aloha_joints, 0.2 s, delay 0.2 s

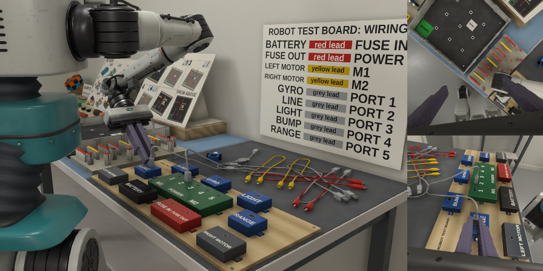R joints 92 29 -122 106 -71 100 32, 258 -252 51, -55 -48 -68, -66 75 0, 11. L joints 122 1 -95 69 -59 97 -111, 438 -41 330, 0 0 -100, 0 -100 0, 128. Torso joints 337. Base. Camera -709 -447 364, 97 4 -25, 4 -100 0
[2.124, 0.020, -1.663, 1.210, -1.025, 1.692, -1.942, 1.00, 1.603, 0.508, -2.123, 1.846, -1.234, 1.741, 0.555, 0.08, 0.337, 0.000, 0.000, 0.000]

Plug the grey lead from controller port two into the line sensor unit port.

[2.127, 0.018, -1.661, 1.206, -1.023, 1.696, -1.942, 1.00, 1.619, 0.537, -2.120, 1.891, -1.248, 1.715, 0.569, 0.00, 0.336, 0.000, 0.000, 0.000]
